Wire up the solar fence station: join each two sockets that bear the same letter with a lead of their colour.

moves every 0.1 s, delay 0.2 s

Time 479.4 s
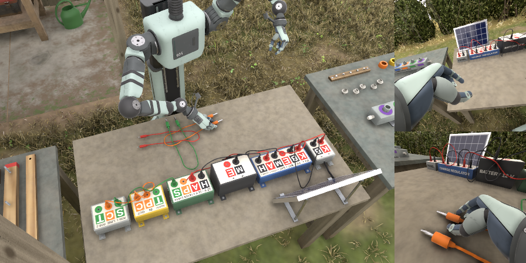C554 R519809479564571531546498411017t514518605i513557606m505537562r491534555e428742451 L593747547459584464435500576014t513479604i513442605m505463562r492466556e558662577

Rt498506500i500494500
R499502501500500500500t499506499i501492499
Rt499507499i501492499
Rt499503499i501495499
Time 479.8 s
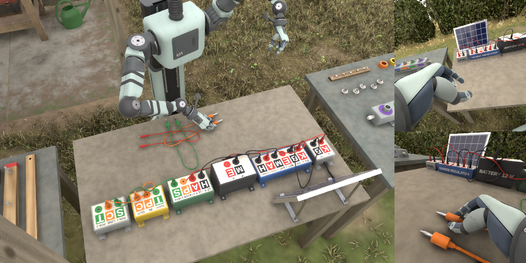C554 R519809479564571531546498411009t514523605i513551606m505537562r491534555e428742451 L593747547459584464435500576014t513479604i513442605m505463562r492466556e558662577

Rt499508498i501491497
R499500501t499514496i502485494m500500497r500500498
R499497502t500519494i503482492
R499494501r500500498
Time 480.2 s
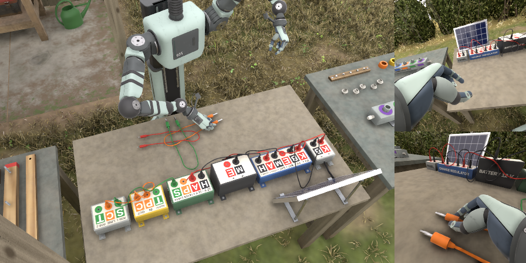C554 R519809479564570531546498411006t514524605i513548606m505537562r491534555e428742451 L593747547459584464435500576014t513479604i513442605m505463562r492466556e558662577

R499493500t501514496i502488495m500500497r500500498
R499495501t501509497i501493497r500500498
Rm500500497r500500498
Rt501509498r500500498
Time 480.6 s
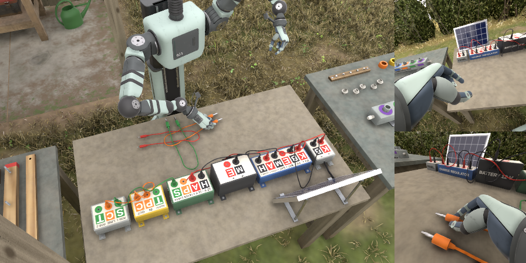C554 R519807479564571531546498411005t513524605i513547606m505537558r491534552e428741451 L593747547459584464435500576014t513479604i513442605m505463562r492466556e558662577

Rm500500498r500500498
hold
Rm500500498r500501498
R499500500
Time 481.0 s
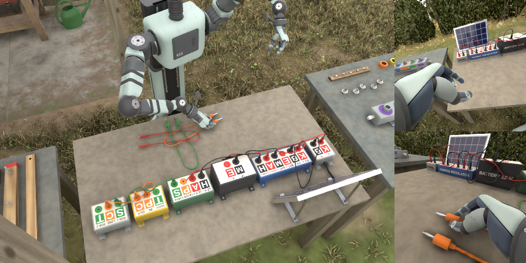C554 R519807479564571531546498411006t513524605i513548605m506537555r491534550e428741451 L593747547459584464435500576014t513479604i513442605m505463562r492466556e558662577

R498500500
hold
hold
hold
R499490501t502512497i502488496r500501499
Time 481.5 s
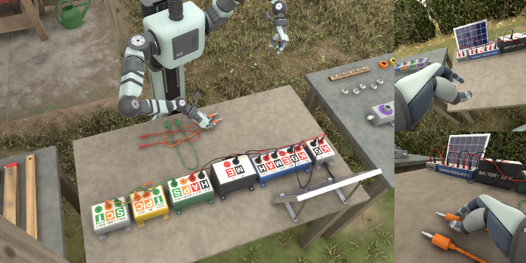C554 R518807479564571531546498411006t513525605i513548605m506537554r491535548e428741451 L593747547459584464435500576014t513479604i513442605m505463562r492466556e558662577

R499479500m500500499
R495466498501499498500e483475498
R491456497502498495500t501512496i502487495e472472500
R486451494504497492500e461469505
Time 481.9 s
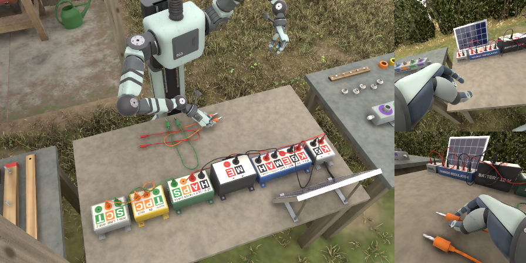C554 R518801479564570531546498411005t514525605i513548606m506537553r491536547e424734450 L593747547459584464435500576014t513479604i513442605m505463562r492466556e558662577

R482451492506496491500e452471510
R480451491507495489500
R479451490507495488500
R479452490507495489500
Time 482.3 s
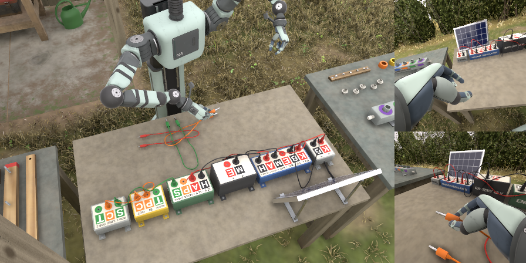C554 R512780476570560539550498413005t514525604i513548606m506537553r491536547e405723455 L593747547459584464435500576014t513479604i513442605m505463562r492466556e558661577

R480452490507495489500
R480452490507495490500
R480452491507495490500
R480451491507495490500
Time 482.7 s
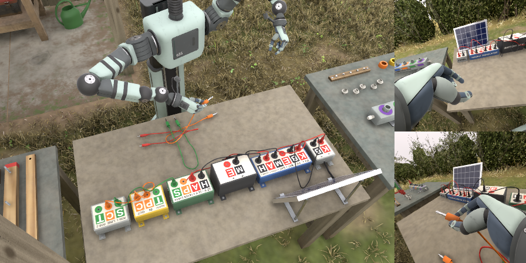C554 R504758472576543550556498417005t514525604i513548605m506537553r491536547e384721467 L592747547459584464435500576014t513479604i513442605m505463562r492466556e558662577

R481452490507495491500
R481452490507496492500
R481451491507496492500t501514496i502487495
R481451492507496492500t501516495i503484494
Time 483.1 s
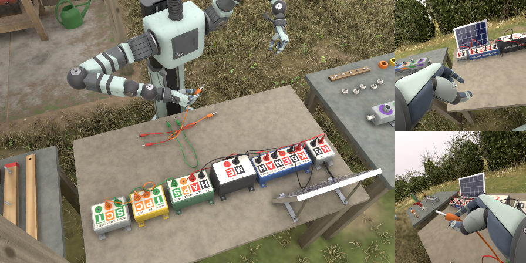C554 R495737468577526559561499421005t514525604i513548605m506537553r491536547e374726477 L592747547459584464435500576014t513479604i513442605m505463562r492466556e558662577

R482451492506496492500t501519494i503482493
R483450492506496493500t502521493i504480491
R484450492506496493500t502523491i502477488m500501500
R486450493507497493500t504525490i502475487
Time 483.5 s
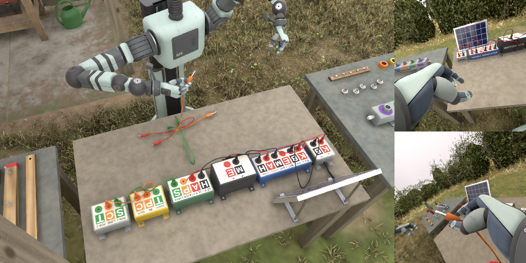C554 R487715464575510565565499424004t513525604i517548606m506537553r491536547e371728481 L592747547459584465435500576014t513479604i513442605m505463562r492466556e558662577

R487449495507497493500
R489448496506497493500
R491448497506497493500
R494448498507497494500
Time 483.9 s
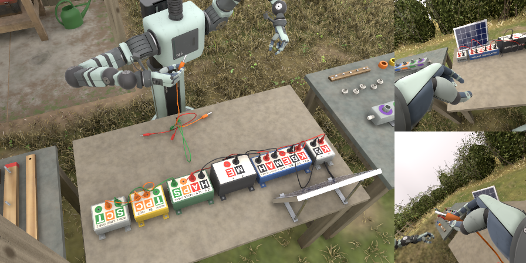C554 R481693461572496569569500428005t514525605i513547606m506538553r491536547e373725479 L592747547459584465435500576014t513479604i513442605m505463562r492466556e558662577

R497447499506497494500
R499447500506497494500
R500448501506497495500
R500451501505498495500
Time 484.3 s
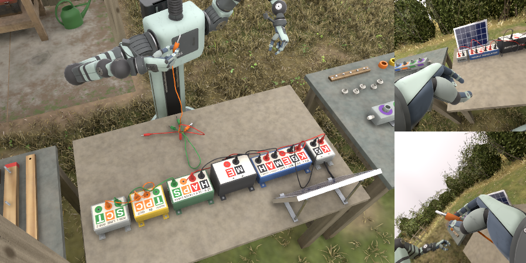C554 R478670460568483571572500431005t514525605i513547606m506538553r491536547e376716476 L592747547459584465435500576014t513479604i513442605m505463562r492466556e558662577

R500457501505498495500
R500466502504498496500
R500476501503499498500
R500486501
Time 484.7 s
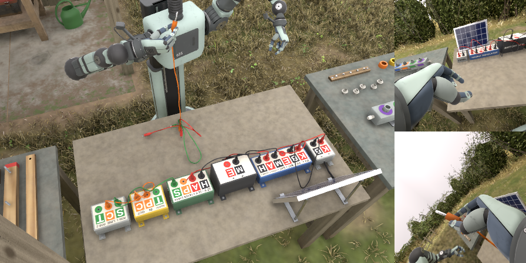C554 R478650460563473572575500434005t514525605i513547606m506538553r491536547e381707473 L593747547459584465435500576014t513479604i513442605m505463562r492466556e558662577

Rt503523491i504479490
R499500501500500499500t502515495i502486494m500500499r500500499
Rt502512496i502489496
hold
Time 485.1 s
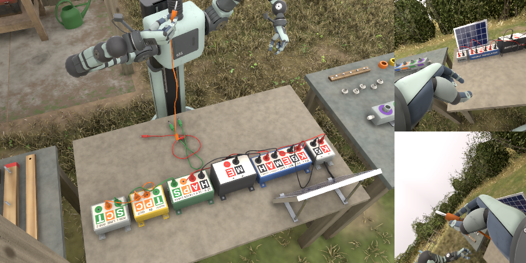C554 R478645460563471572576500434005t514525605i513547606m506538553r491536547e382705473 L593747547459584465435500576014t513479604i513442605m505463562r492466556e558662577

hold
Rt500512497
hold
hold
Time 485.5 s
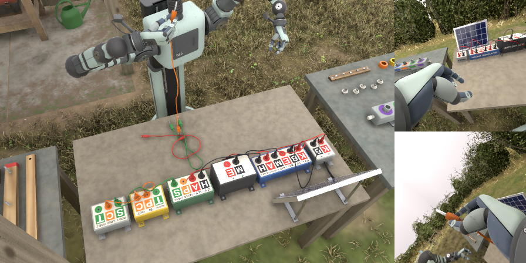C554 R478645460562470572576500435005t515525604i513548606m506538552r491536546e382706473 L592747547459584465435500576014t513479604i513442605m505463562r492466556e558662577

hold
hold
hold
hold
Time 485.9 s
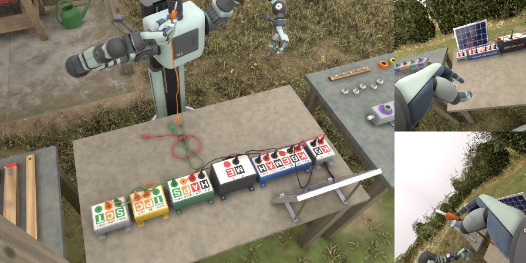C554 R478645460562470572576500435006t515525605i514548606m506538552r491536546e381706473 L592747547459584465435500576014t513479604i513442605m505463562r492466556e558662577

hold
hold
hold
hold
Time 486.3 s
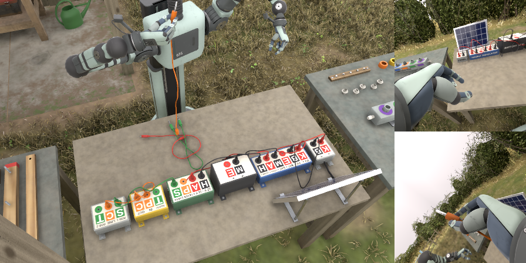C554 R478645460562470572576500435006t515525605i514548606m506538552r491536546e381706473 L592747547459584465435500576014t513479604i513442605m505463562r492466556e558662577

hold
R500499502
hold
hold
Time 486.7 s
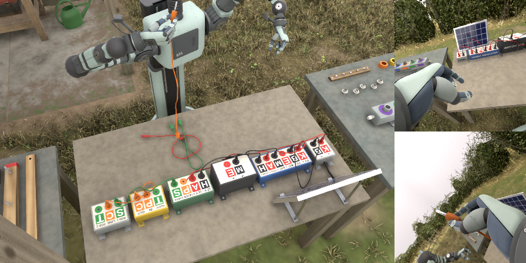C554 R478645460562470572576500435006t515525605i514548606m506538552r491536546e382706473 L592747547459584465435500576014t513479604i513442605m505463562r492466556e558662577

hold
hold
hold
hold
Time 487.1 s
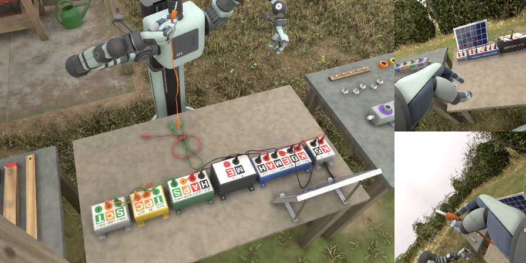C554 R478645460562470572576500435006t515525605i514548606m506538552r491536546e382706473 L592747547459584465435500576014t513479604i513442605m505463562r492466556e558662577

hold
hold
hold
hold
